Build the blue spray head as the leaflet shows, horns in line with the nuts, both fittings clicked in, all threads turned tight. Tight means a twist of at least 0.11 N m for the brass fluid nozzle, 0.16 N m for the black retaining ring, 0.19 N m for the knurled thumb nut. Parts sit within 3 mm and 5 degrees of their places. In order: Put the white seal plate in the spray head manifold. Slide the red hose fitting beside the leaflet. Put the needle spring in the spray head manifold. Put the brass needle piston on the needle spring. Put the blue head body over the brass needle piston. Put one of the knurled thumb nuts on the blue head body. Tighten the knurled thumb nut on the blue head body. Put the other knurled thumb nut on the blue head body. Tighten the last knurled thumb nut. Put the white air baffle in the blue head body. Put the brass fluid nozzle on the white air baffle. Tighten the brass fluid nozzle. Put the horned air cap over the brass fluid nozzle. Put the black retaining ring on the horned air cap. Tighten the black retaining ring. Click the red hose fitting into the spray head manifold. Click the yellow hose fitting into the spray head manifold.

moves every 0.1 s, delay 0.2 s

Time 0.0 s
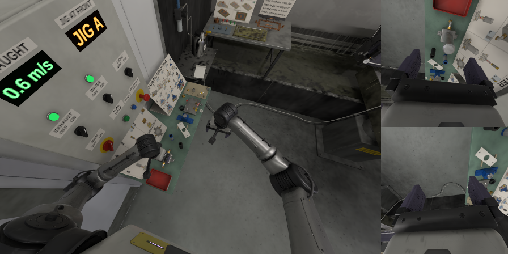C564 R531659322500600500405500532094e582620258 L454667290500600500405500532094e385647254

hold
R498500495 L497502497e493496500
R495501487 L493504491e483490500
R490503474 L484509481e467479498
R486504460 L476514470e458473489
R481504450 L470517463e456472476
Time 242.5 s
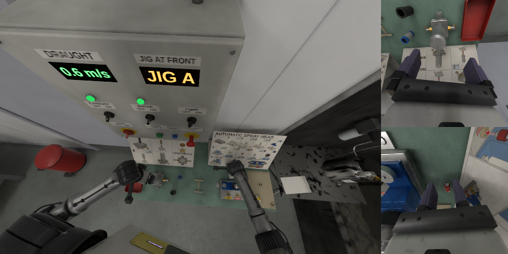C564 R566727275510599501492500600036e576655199 L440676263500600500405500532094e371636220

hold
hold
R500501501500500500485
R499503502
R499507502
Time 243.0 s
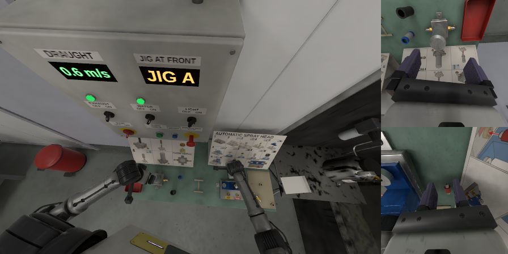C564 R566728275510599501492500600036e576655199 L440676263500600500405500532094e371636220

R499511502500501500500
R500512501
R500511501
R500508500
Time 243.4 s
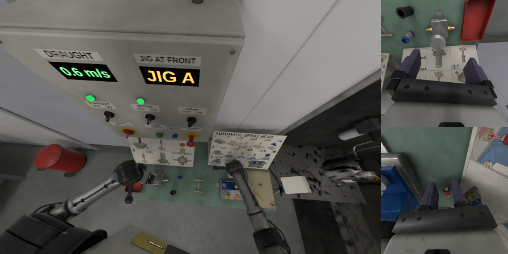C564 R566731276510599501492500600026e574655201 L440676263500600500405500532094e371636220

R500504500
hold
R500500500
R500500500500500500479
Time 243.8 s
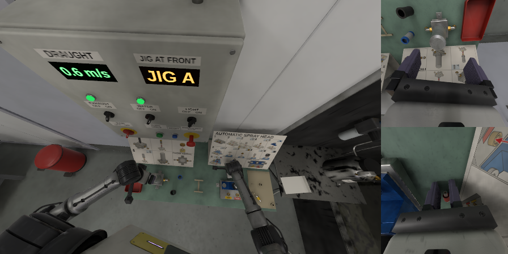C564 R566734276510599501493500600021e573655202 L440675263500600500405500532094e371636220

hold
hold
hold
hold
hold
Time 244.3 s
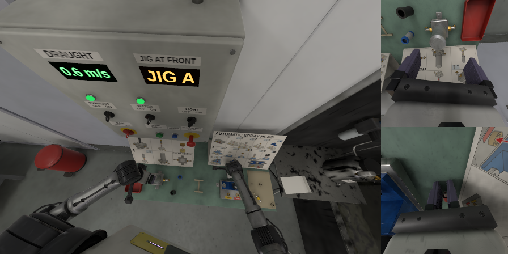C564 R566734276510599501493500600009e573655202 L440676263500600500405500532094e371636220

hold
hold
R500494499500501501500
R500486497499502503500e509498494
R501474492499506508500e515497485
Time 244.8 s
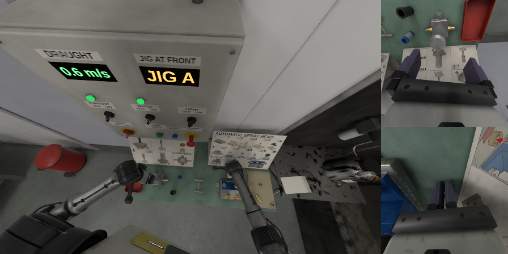C564 R566734276510599501493500600007e573655202 L440675263500600500405500532094e371636220

R502463487500511514500
R502456482501515520500
R501453479502518524500
R502451479504519526500
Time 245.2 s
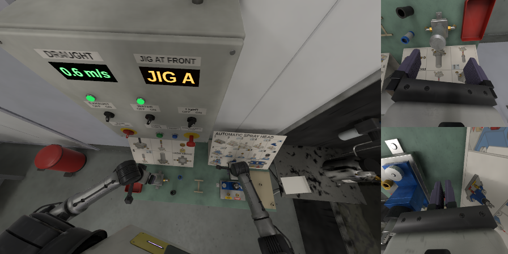C564 R566722272496600501504499600007e578654195 L440676263500600500405500532094e371636220

R502451479506520526500
R503455478508522527500
R503461476511523529500
R504475474516525532500
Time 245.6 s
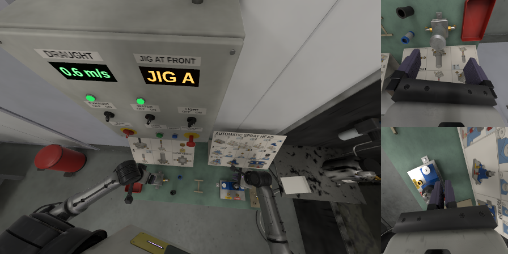C564 R567702263462592514532499595008e582653178 L440676263500600500405500532094e371636220

R506490473521528533500
R509508472524530531500
R511522472526530527500
R511533475526527521500
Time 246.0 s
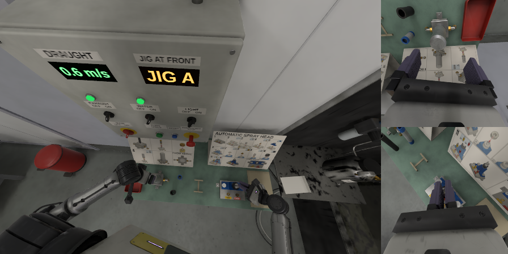C564 R568693253439560552564500577008e573651155 L440676263500600500405500532094e371636220

R510538478523523516500
R507536485517517511500
R505531490511511507500
R503521496505506503500
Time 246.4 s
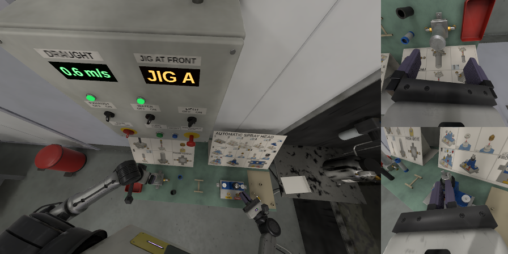C564 R577704250451519585587500550008e556650157 L444673269500600500405500531094e375633225

R501512499
hold
R500502499
hold
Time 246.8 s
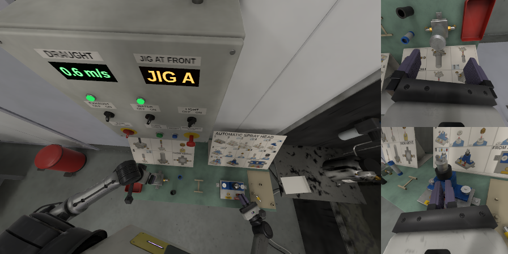C564 R574714241457511590590500543008e548656156 L440676263500600500405500532094e371636220

hold
hold
R500501500501500500500
R501503499
R501505499
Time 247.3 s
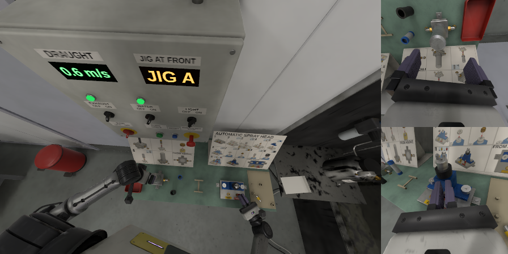C564 R574714241457511590590500543008e548656157 L440676263500600500405500532094e371636220

R500505499
R500505500
R500505500
R500504500
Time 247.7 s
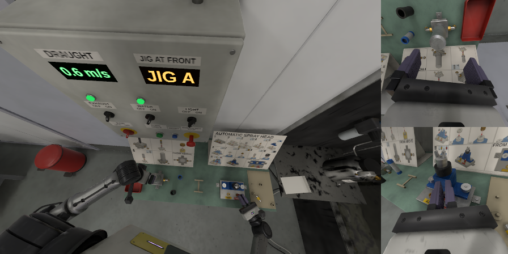C564 R574715240457510590590500543008e549656158 L440676263500600500405500532094e371636220

R500503500
R500502500
R500502500
hold
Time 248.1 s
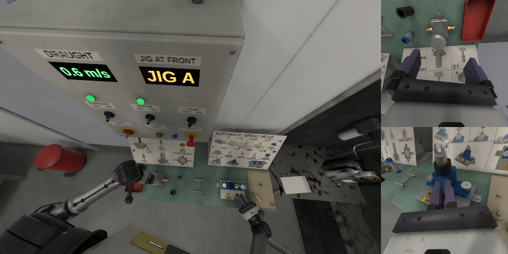C564 R574717240457510590590500543008e549656159 L440676263500600500405500532094e371636220

R500501500
R500502500
hold
hold
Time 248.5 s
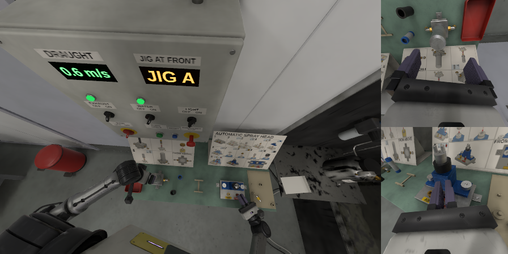C564 R574718240457510590590500543008e549657160 L440676263500600500405500532094e371636220

R500502500
R500504500
R500505500
R500507500499500499500
R500509500
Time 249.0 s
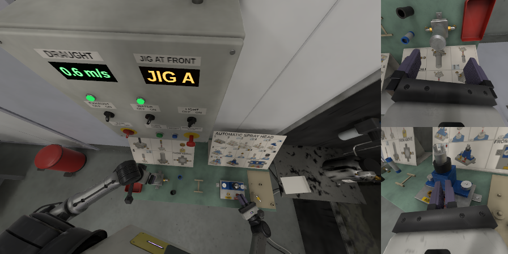C564 R574718240457509590590500543008e550657160 L440676263500600500405500532094e371636220

R500510500
R500510500
R500500500500500500500
R500500500498501499500
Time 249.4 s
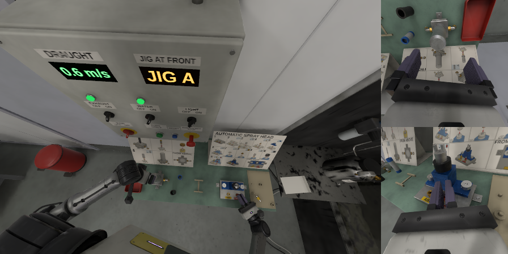C564 R574718240456508590590500544008e550657161 L440676263500600500405500532094e371636220

hold
hold
hold
hold
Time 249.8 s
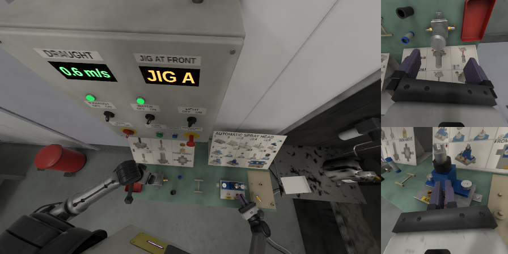C564 R578716248457509590590500544008e554654168 L444673269500600500405500531094e375633225

R500499500498500499500
R500498500
hold
hold
hold
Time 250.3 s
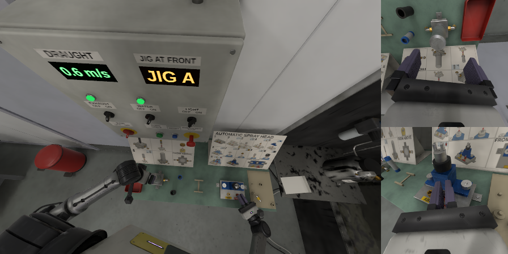C564 R578716248457511590590500543008e554654167 L444673269500600500405500531094e375633225

R500500500500500500500
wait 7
R500500500500500500510
hold
hold
hold
hold
hold
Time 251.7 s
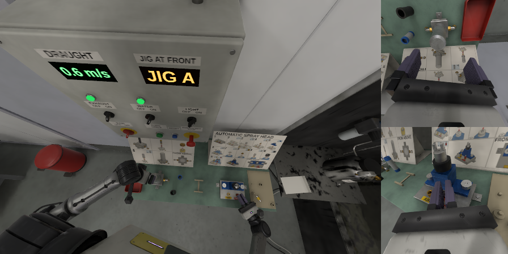C564 R574718241457511590590500543011e550657160 L440676263500600500405500532094e371636220

hold
hold
R500492500501499500500
R500485499500498500500
R502482497496490498500
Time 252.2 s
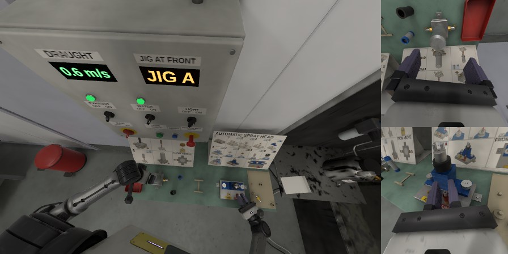C564 R574718241457511590590500543017e550657160 L440676263500600500405500532094e371636220

R505484496493481495519
R509492495489468491500
R512501492487457487500
R515506489487451483500
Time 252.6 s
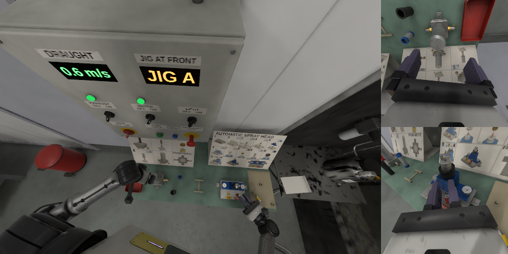C564 R579709246441519579580499560017e559652162 L444673269500600500405500531094e375633225

R518508487489449480500
R520509487493449477500
R522509487497449477500
R523509488502449477500
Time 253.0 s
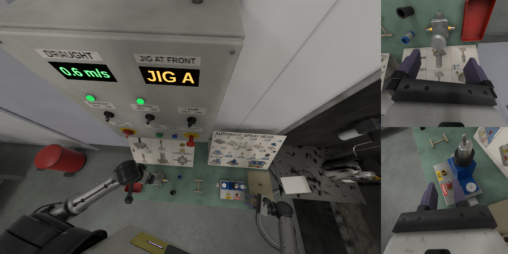C564 R581714235415548520523499597037e583650163 L440676263500600500405500532094e371636220

R525508490506449478500
R526507492510449479500
R526507494513449481500
R526507495516449484500
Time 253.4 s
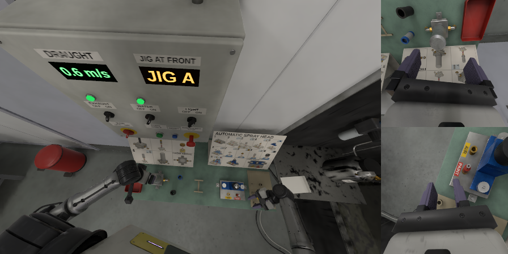C564 R591718230441574468452499587036e598644175 L440676263500600500405500532094e371636220

R525507497519450488500
R524507498521450492500
R523506499522450496500
R521506500523451500500
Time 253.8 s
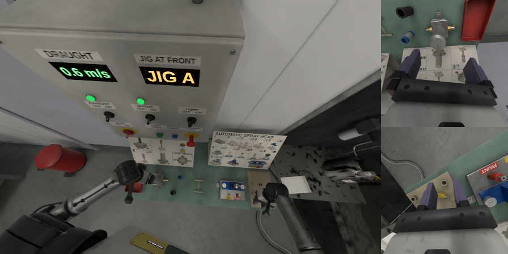C564 R602720228487592463405500532036e605638176 L440676263500600500405500532094e371636220

R519506501522453503500
R514508501517462505500
R510510500511473505500
R505509501506485503500
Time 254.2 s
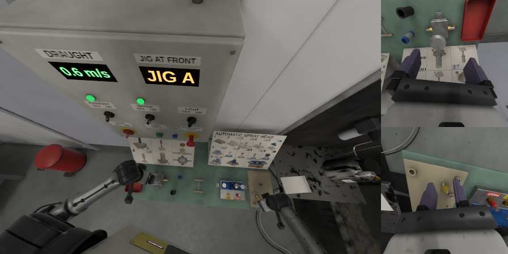C564 R610723229504600491407500463036e613629168 L440676263500600500405500532094e371636220

R502507500
hold
hold
hold
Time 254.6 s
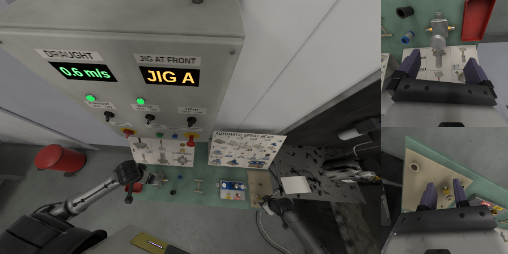C564 R612727229501600499416500446036e614627167 L440676263500600500405500532094e371636220

R500500500
R500500500500500500484
hold
R500500500
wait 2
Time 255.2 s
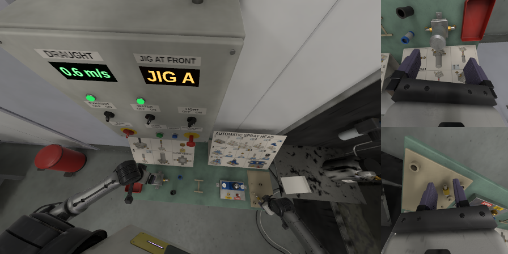C564 R612727229501600499416500446031e614627167 L440676263500600500405500532094e371636220

hold
R500501500
R500504500
R500508501
R500513501501500501500
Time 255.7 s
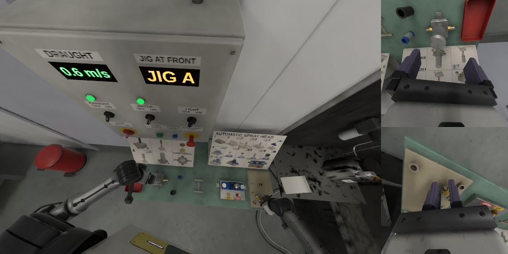C564 R612727229501600499416500446020e614627167 L440676263500600500405500532094e371636220

R500515501
R501512500
R501507500
hold
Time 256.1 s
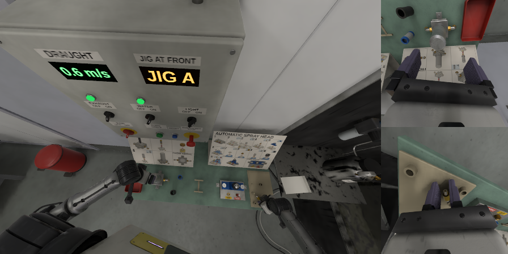C564 R612732229500600500416500446020e612630169 L440676263500600500405500532094e371636220

hold
R500500500500500500480
hold
hold
hold
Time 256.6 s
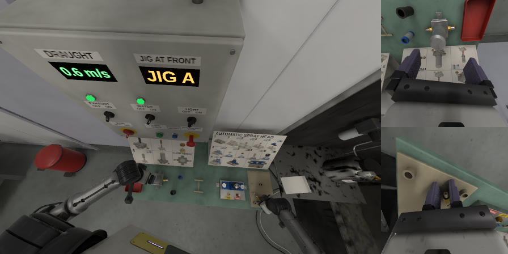C564 R612734229500600500416500446020e611631169 L440676263500600500405500532094e371636220

hold
hold
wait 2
R499494500499499499500
R497487500498496498500
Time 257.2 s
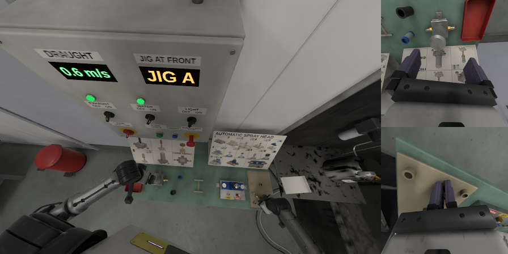C564 R612734229500600500416500446008e611631169 L440676263500600500405500532094e371636220

R491480500493488495500
R484476500488479490500
R477476503484468483500
R472478504483461478500
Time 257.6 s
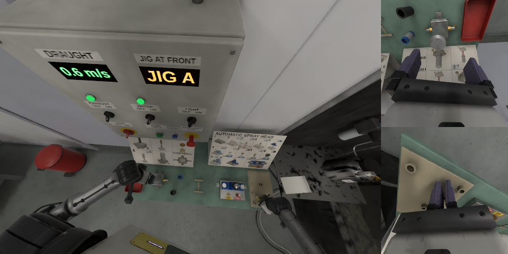C564 R611729229503600496420500440008e613629169 L440676263500600500405500532094e371636220

R470480505485458474500
R470480507488457471500
R469479509493456469500
R468478511498456469500
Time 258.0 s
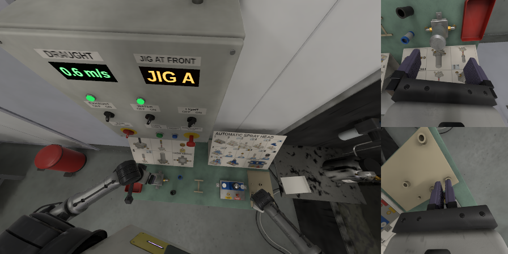C564 R600719230538591485461501408008e612632176 L440676263500600500405500532094e371636220

R467480512504457469500
R466482513509457470500
R463489514513456471500
R461497513517456474500e486511513
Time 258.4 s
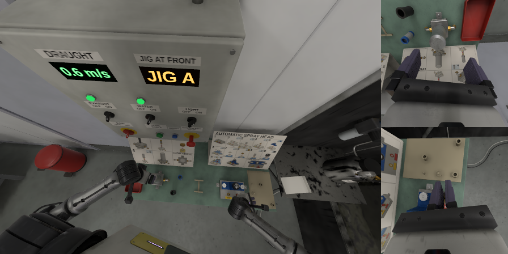C564 R587710234574565518523500403008e607638182 L440676263500600500405500532094e371636220

R460504512521457477500e484512515
R461508511522459482500
R467512508518467487500
R476513505514476492500
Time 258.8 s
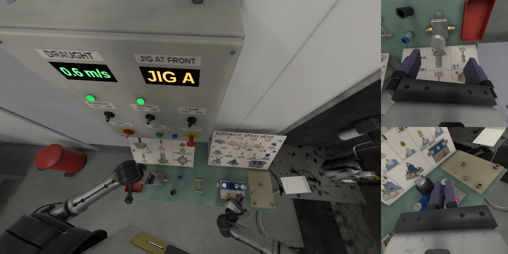C564 R572708240563525573576501435008e601642187 L440676263500600500405500532094e371636220

R487511503508487497500
R496507501
R500504500
hold
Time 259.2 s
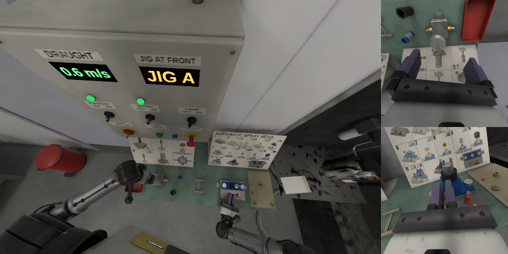C564 R561713242534500594594500466008e593647190 L440676263500600500405500532094e371636220

hold
hold
hold
R500502499
R500504500
